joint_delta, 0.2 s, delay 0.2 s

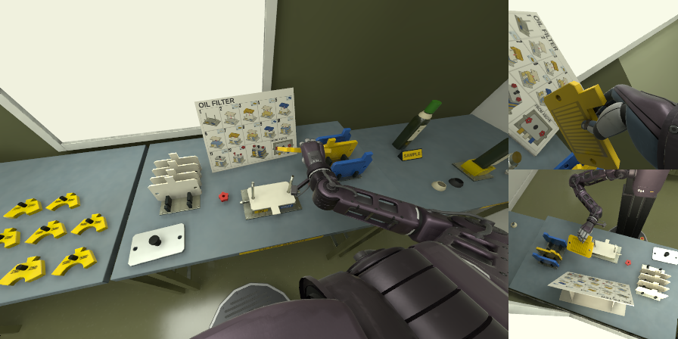R joints -12 68 -15 133 -35 -63 78, 462 -334 198, 70 -38 -60, 65 0 76, 7, tips 16 30 104, 17 50 105, 2 47 105, -11 45 102, -23 45 91. Torso joints 734. Base. Head -20 50. Camera 123 -30 601, 60 -22 -77, -34 -94 0

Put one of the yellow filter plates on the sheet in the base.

R484308395467089506577493t499537477i499475487m502488493r501497498l500500500
